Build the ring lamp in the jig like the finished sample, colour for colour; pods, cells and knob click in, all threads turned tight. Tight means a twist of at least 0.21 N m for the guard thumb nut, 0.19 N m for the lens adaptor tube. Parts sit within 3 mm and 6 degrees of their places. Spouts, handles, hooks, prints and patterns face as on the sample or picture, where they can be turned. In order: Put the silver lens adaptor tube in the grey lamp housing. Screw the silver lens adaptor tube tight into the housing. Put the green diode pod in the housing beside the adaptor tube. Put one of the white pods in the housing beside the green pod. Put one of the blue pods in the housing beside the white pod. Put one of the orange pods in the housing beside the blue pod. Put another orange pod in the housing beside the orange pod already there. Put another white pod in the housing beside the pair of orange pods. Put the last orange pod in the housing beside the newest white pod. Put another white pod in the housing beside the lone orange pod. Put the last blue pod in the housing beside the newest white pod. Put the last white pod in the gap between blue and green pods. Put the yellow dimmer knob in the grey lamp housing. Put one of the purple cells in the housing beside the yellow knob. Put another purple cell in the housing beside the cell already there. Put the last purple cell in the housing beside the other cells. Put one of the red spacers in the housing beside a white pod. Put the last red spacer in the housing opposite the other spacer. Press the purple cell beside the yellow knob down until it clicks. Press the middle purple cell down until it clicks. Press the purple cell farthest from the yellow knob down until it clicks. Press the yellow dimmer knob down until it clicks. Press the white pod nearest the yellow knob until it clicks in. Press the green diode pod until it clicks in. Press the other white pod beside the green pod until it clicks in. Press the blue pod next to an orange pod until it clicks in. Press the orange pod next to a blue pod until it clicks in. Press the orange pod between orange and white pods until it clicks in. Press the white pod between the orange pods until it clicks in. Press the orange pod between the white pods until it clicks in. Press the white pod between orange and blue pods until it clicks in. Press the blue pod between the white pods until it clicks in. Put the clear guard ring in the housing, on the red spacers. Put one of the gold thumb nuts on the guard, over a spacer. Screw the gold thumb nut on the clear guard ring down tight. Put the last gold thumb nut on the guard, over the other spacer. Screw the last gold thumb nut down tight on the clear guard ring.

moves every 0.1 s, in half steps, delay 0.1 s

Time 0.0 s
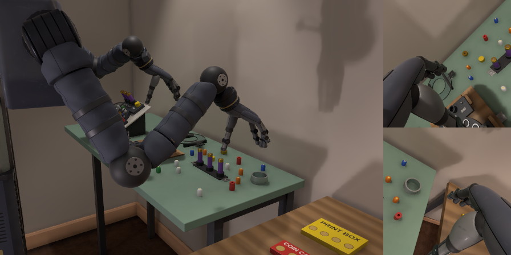C517 R533588498500600500592500539096t515488623i521606624m504606625r487607622l472604602e461583443 L469574581500600500408500461096t515512623i521394624m504394625r487393622l472396602e396552629

hold
B500500504
B499500513
B497500527
L497500503 B495500541
R496498504 B494500553
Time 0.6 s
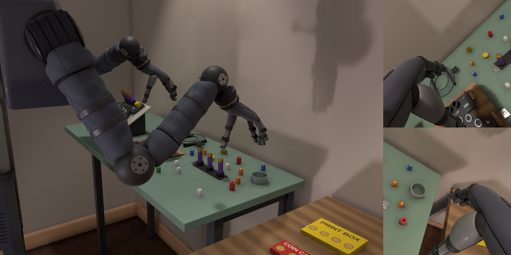C517 R532589508500600500589500546096t515488623i521606624m504606625r487607622l472604602e464583448 L463574587500600500411500454096t515512623i521394624m504394625r487393622l472396602e385552630

B493500562
B492500569
R501500501 B492499573
B492499576
L497500500 B492499576
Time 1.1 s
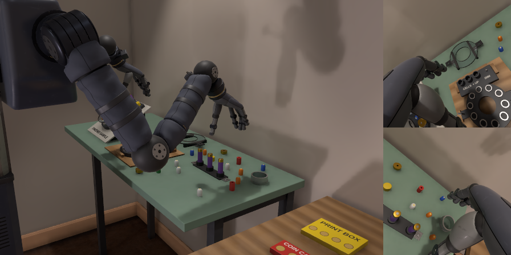C517 R521588545500600500574500567096t515488623i521606624m504606625r487607622l472604602e471583469 L434574603500600500426500433096t515512623i521394624m504394625r487393622l472396602e349552625

B492499573
B492500567
L501498499 B493500560
B494500551
R501500499 B496500539
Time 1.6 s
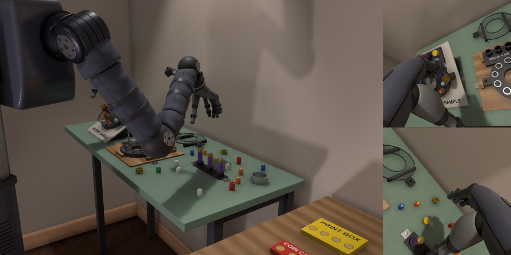C517 R503588575500600500556500583096t515488623i521606624m504606625r487607622l472604602e473583490 L404574611500600500444500417096t515512623i521394624m504394625r487393622l472396602e317552611

R501500499 L503500500 B497500526
R503500497 B499500513
R504502496 L504500499
hold
hold
